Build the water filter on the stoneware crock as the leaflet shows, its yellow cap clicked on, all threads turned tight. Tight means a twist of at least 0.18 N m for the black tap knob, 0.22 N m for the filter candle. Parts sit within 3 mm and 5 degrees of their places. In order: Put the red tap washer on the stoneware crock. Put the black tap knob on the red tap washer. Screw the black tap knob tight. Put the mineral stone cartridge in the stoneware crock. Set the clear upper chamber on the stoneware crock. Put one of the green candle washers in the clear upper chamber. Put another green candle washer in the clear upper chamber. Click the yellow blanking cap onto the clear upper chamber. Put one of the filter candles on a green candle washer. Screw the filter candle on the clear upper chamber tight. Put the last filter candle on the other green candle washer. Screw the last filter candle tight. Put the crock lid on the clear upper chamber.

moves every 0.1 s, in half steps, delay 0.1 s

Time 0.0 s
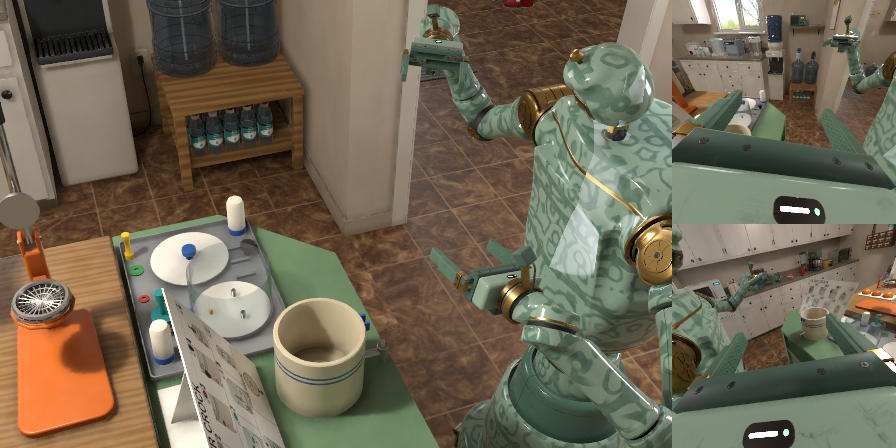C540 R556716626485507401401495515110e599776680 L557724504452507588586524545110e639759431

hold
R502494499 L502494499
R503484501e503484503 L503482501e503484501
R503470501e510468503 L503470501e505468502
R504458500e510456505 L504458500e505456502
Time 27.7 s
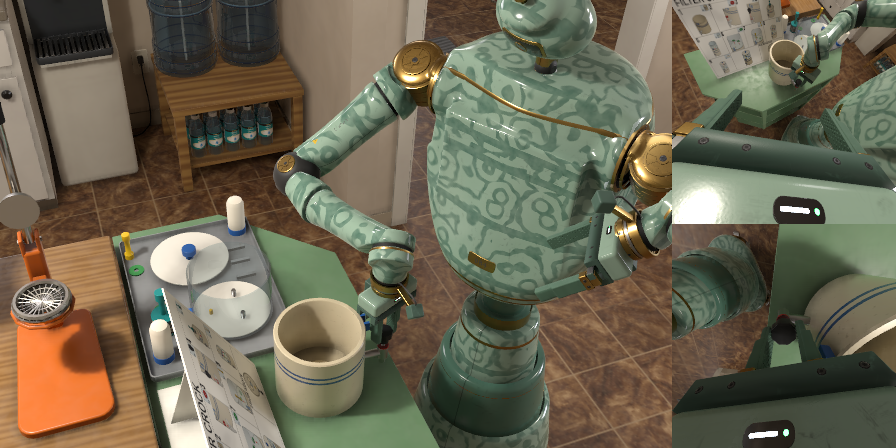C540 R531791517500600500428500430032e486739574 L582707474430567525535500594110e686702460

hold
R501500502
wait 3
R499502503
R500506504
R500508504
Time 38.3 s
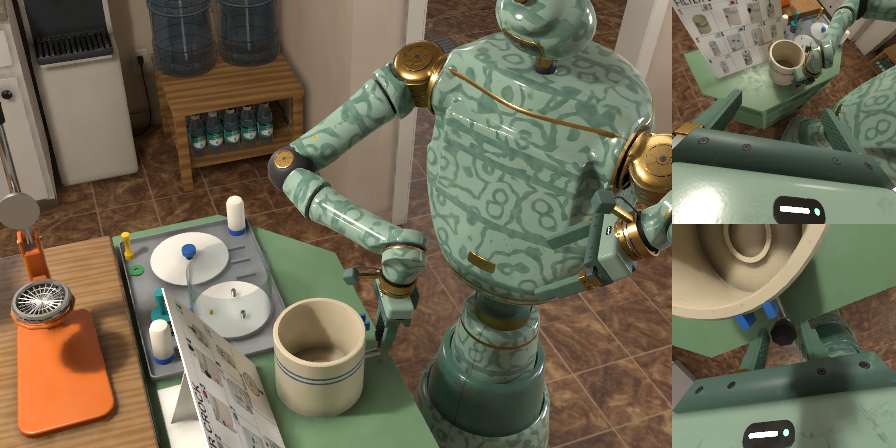C540 R530793517489599496472501596042e484733570 L582707474430567525535500594110e686702460

R501500502512394504500
R501500502514394503500
R500500500514394503500
R500498500512394504500e501506504
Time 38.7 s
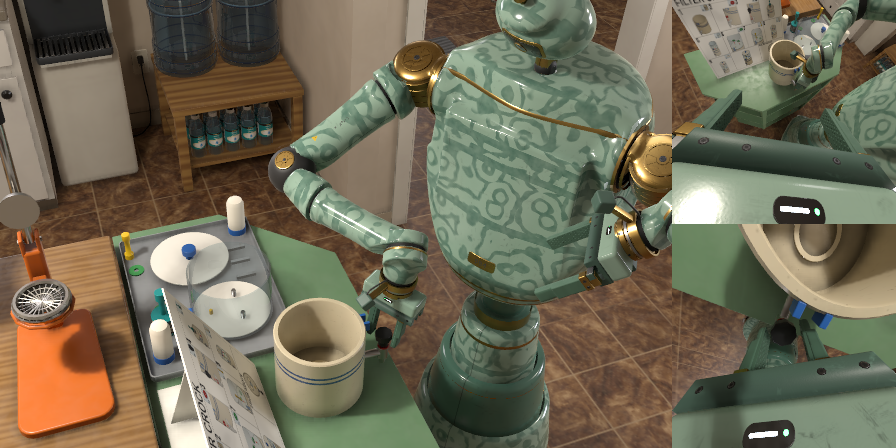C540 R531793517488599496411491545042e484733569 L582707474430567525535500594110e685702460

R500498500512394504500
R501500502514394503500
R500500500514394503500
R500500500512406498495
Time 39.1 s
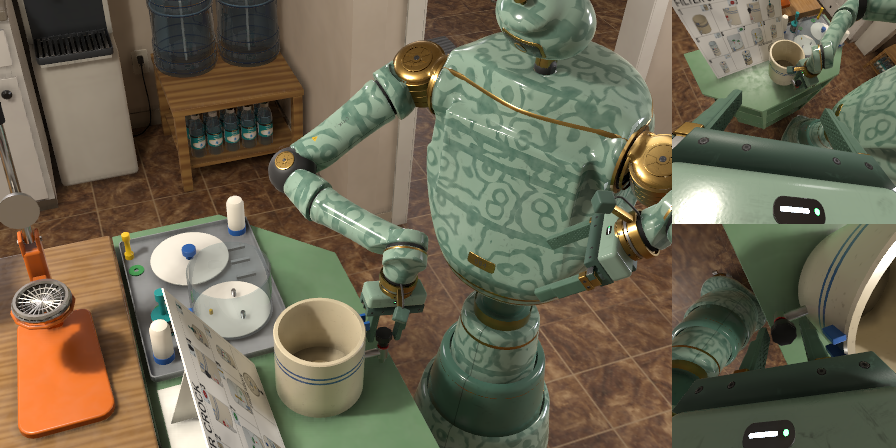C540 R531793517488599496407487465042e484733570 L582707474430567525535500594110e685702460

R501500502511442483500
R501500502509474478500
hold
R502498499501498497500
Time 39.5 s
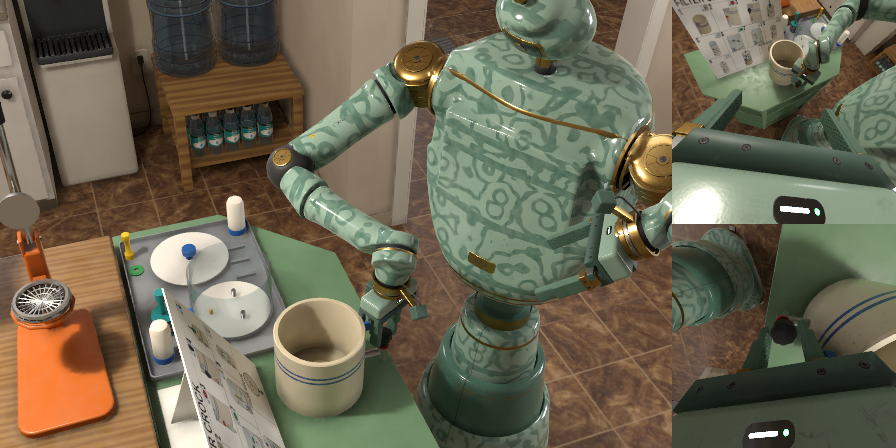C540 R531793517499600499434498425037e483733572 L582707474430567526535500594110e685702460

R503498501
R501498502500500500462
hold
R500500500
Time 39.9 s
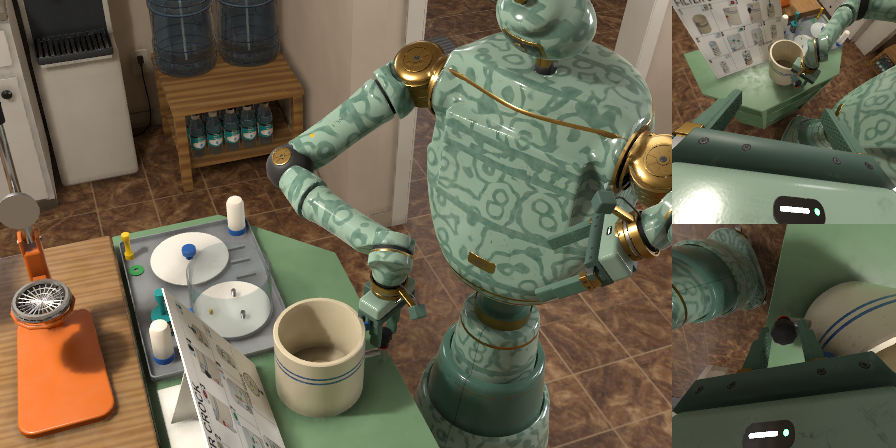C540 R531793517500600499435499424037e483733573 L582707474430567526535500594110e685702460

hold
R500500500500518500500
R500500500500560500500e503504501
R500500500498594501500
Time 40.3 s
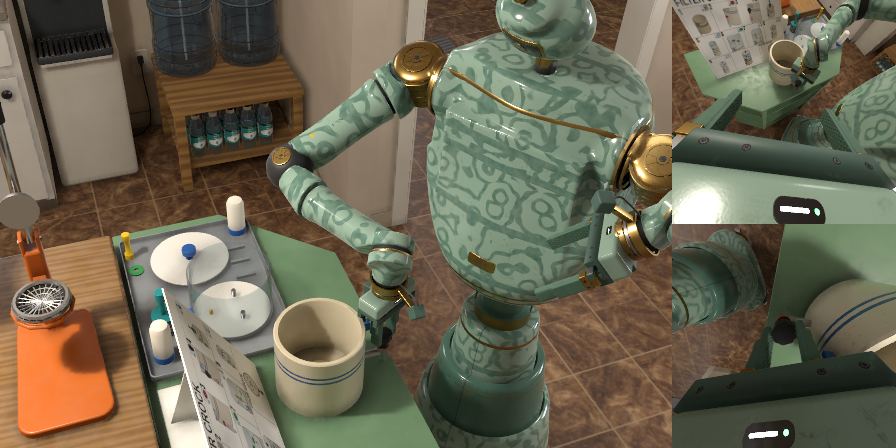C540 R531793517500600500431500428032e483733572 L582707474430567525535500594110e685702460

R500500500498606501500
R500500500498608501500
R500500500499608503500
R500500500499608503500
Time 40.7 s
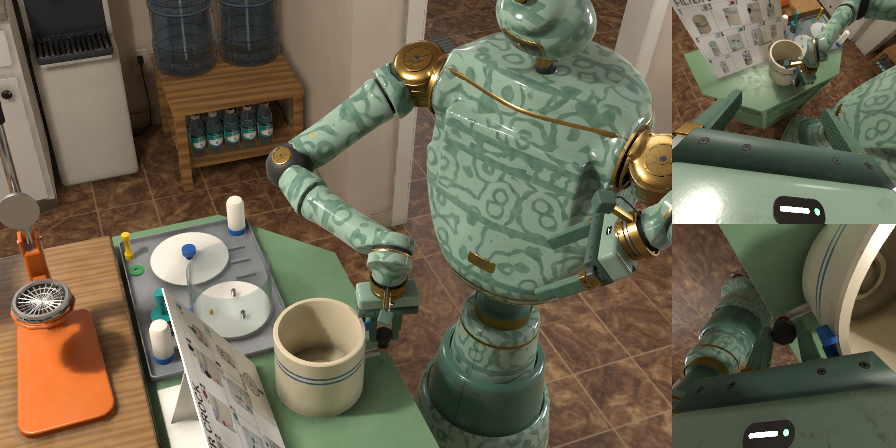C540 R531793517500600500400500497031e483732572 L582707474430567526535500594110e686702460

R498500501499608503500
R498500501499608503500
R498500501499608503500e501498497
R498500501499608503500
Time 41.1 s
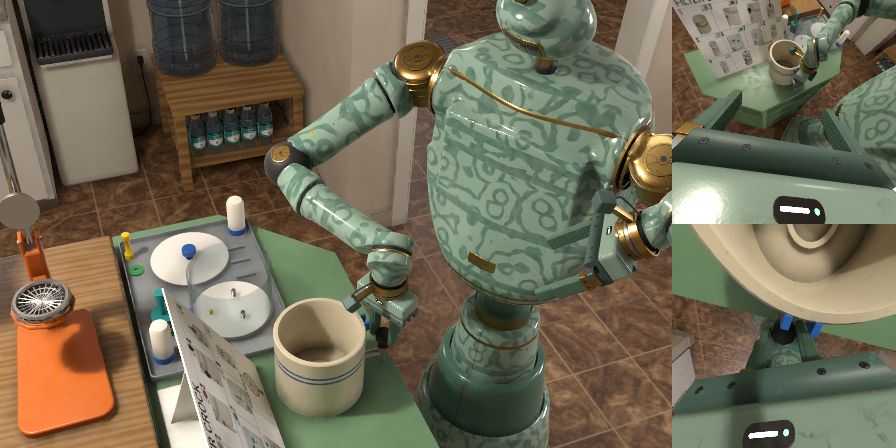C540 R531793517501600500431501572031e482731572 L582707474430567525535500594110e686702460

R498500501499608503500
R498500501501608502500
R498500501501606502500
R498500501499608503500
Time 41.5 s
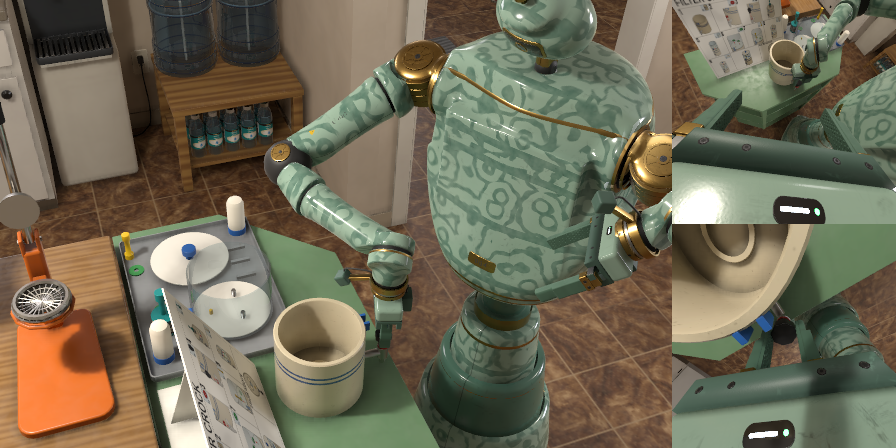C540 R531793517501600500507500600031e482730571 L582707474430567526535500594110e686702460

R498500501499608503500
R498500501499608503500e500500500
R498500501499608503500
R498500501499608503500
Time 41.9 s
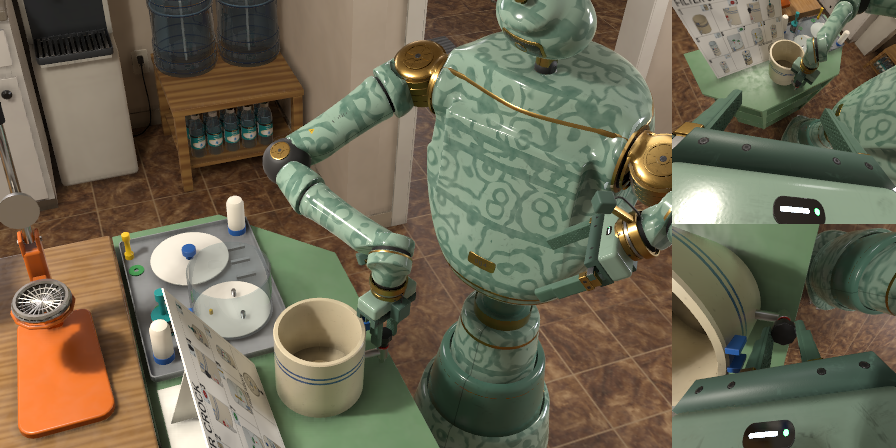C540 R531793517501600501578499562031e482729570 L582707474430567526535500594110e686702460

R499500503499608503500
R499500503499608503500
R499500503500608504500
R499500503500608504500
